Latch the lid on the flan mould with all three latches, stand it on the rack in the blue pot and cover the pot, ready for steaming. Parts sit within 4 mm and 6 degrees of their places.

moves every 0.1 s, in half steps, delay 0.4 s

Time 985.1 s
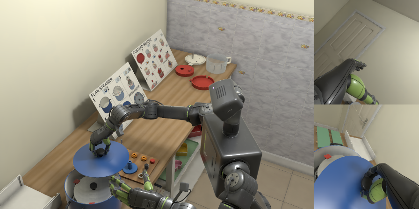C535 R439795564500600497402500478021t515526624i524564625m506559625r490543556l478542551e495783630 L481727461452500588585524546096t515512623i521394624m504394625r487393622l472396602e547807432

hold
hold
R502494504t500514497m500493498
hold
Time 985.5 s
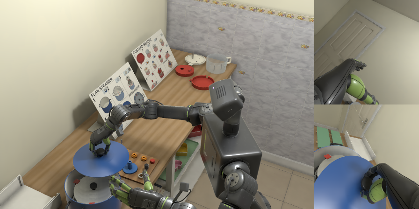C535 R439795564500600497402500478021t515526624i524564625m506559625r490543556l478542551e496783630 L481727461452500588585524546096t515512623i521394624m504394625r487393622l472396602e547807432

hold
hold
R498500480
R493506457502500501500
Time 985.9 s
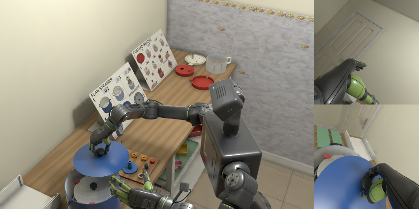C535 R439795564500600497402500478021t515526624i524564625m506559625r490543556l478542551e496783630 L481727461452500588585524546096t515512623i521394624m504394625r487393622l472396602e547807432

R486512430506500502500
R481516414506500502500
R482518410506500502500
R483516418
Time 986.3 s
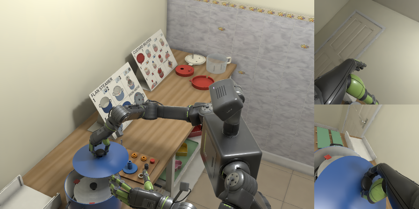C535 R438795562500600497402500478021t514526624i524564625m506559626r490543556l478542551e495783629 L481727462452500588585525546096t515512623i521394624m504394625r487393622l472396602e547807432

R488510437
R494508459500500503500
R496502482
hold
